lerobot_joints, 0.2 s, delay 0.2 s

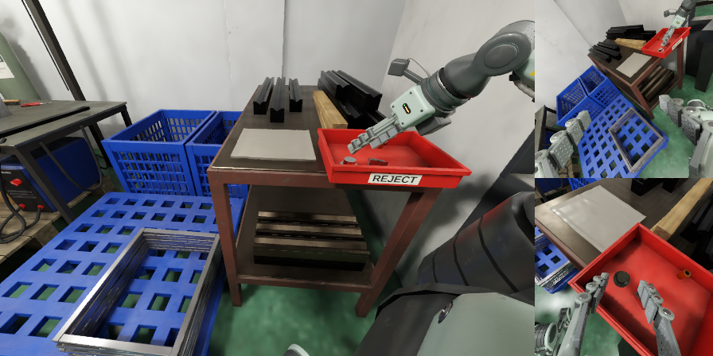R joints 102 131 -71 135 -88 79 20, 319 -517 80, 61 -16 -78, -26 -97 0, 56. L joints 92 52 -31 114 -67 84 -8, 435 96 331, 36 -77 -52, -93 -25 -27, 116. Torso joints 151. Camera 135 -58 280, 63 -54 -56, -65 -76 0
{"right_j1.pos": 102.0, "right_j2.pos": 131.1, "right_j3.pos": -70.9, "right_j4.pos": 135.4, "right_j5.pos": -88.3, "right_j6.pos": 78.7, "right_j7.pos": 19.6, "right_grip.pos": 48, "left_j1.pos": 92.3, "left_j2.pos": 51.6, "left_j3.pos": -31.4, "left_j4.pos": 114.0, "left_j5.pos": -66.9, "left_j6.pos": 84.5, "left_j7.pos": -8.2, "left_grip.pos": 100, "t1.pos": 150.8}

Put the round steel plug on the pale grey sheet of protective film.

{"right_j1.pos": 101.0, "right_j2.pos": 131.0, "right_j3.pos": -76.2, "right_j4.pos": 135.7, "right_j5.pos": -92.4, "right_j6.pos": 74.0, "right_j7.pos": 20.4, "right_grip.pos": 48, "left_j1.pos": 92.3, "left_j2.pos": 51.6, "left_j3.pos": -31.4, "left_j4.pos": 114.0, "left_j5.pos": -66.9, "left_j6.pos": 84.5, "left_j7.pos": -8.2, "left_grip.pos": 100, "t1.pos": 150.8}
